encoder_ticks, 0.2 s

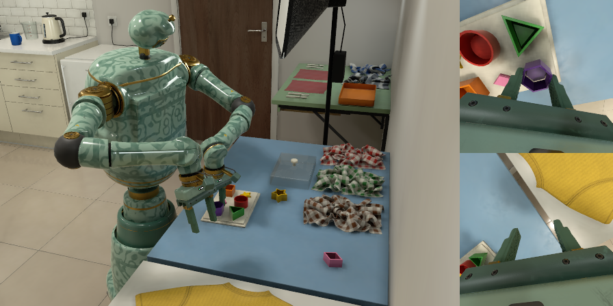R joints 94 60 -92 104 -133 90 -150, 534 -328 933, 25 -4 -97, -17 -98 -1, 61. L joints 80 -4 -95 80 102 -100 101, 418 -92 825, 1 0 -100, -27 -96 0, 45. Torso joints 301. Base. Camera 1144 -1174 1638, -47 77 -43, 86 52 -2
3118,2733,1000,3231,540,3074,336,61,2955,2001,966,2953,3209,910,3197,45,301,0,0,2048

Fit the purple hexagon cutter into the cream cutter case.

3118,2733,1000,3231,540,3074,336,61,2952,2000,964,2951,3204,913,3195,42,301,0,0,2048
